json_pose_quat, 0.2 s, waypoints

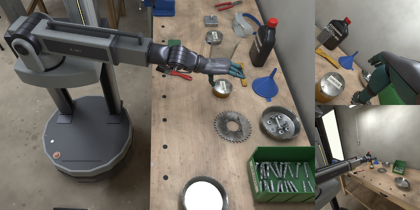R 196 754 144, 9 52 -85, -7 86 51, 93, tips 15 -10 122, 21 103 119, 4 105 123, -13 105 119, -28 102 98. Camera 822 485 869, -57 0 -82, 0 100 0
{"arm": {"position": [0.196, 0.754, 0.144], "rotation": [0.051, -0.024, 0.962, 0.267], "gripper": 0.093, "thumb": [0.015, -0.010, 0.122], "index": [0.021, 0.103, 0.119], "middle": [0.004, 0.105, 0.123], "ring": [-0.013, 0.105, 0.119], "little": [-0.028, 0.102, 0.098]}}

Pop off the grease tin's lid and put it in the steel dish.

{"arm": {"position": [0.157, 0.766, 0.099], "rotation": [0.091, -0.124, 0.975, 0.160]}}
